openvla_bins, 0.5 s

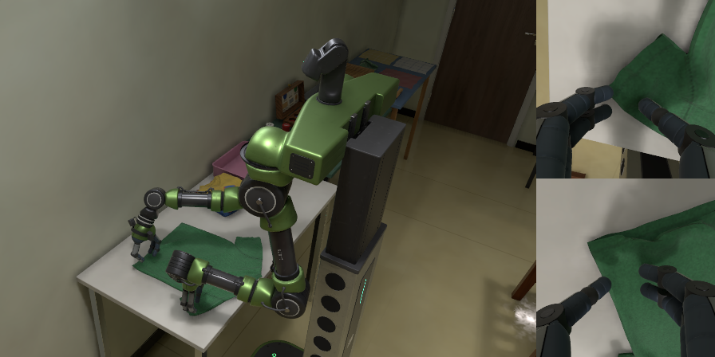R -444 281 1810, -3 81 59, 63 -44 64, 30, tips 0 -24 145, 12 22 147, -12 23 147. L -248 421 1661, -3 86 50, 32 -47 82, 27, tips 0 23 146, 12 -21 147, -12 -22 147. Base. Camera 1328, 8 -83 -55

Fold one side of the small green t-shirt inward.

118 138 130 130 128 126 60 128 128 128 128 128 128 128 128 128 129 130 128 128 129 128 55 128 128 128 128 128 128 128 128 128 128 128 128
